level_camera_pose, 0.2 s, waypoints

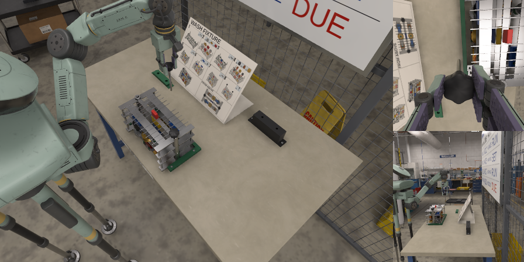R -101 648 754, 0 100 0, -81 0 -59, 33. Base. Camera 958, 0 81 58, 100 0 0
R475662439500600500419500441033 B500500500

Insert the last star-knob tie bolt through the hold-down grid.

R475662439500600500419500441025 B455527500
